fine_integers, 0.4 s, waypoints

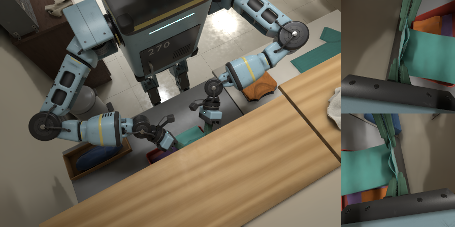R 456 -136 206, 63 55 -54, 65 1 76, 3. L 456 -38 203, 66 -49 -57, -65 1 -76, 3. Base. Camera 610 -234 1045, -35 13 -93, 47 88 -6
45647,-13603,20562,15621,20788,13827,273,45625,-3800,20285,-15816,20337,-13000,278,0,0,0

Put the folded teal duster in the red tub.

49616,-13642,18622,15073,20459,14136,331,49563,-3841,18359,-15245,20072,-13337,335,11,0,0
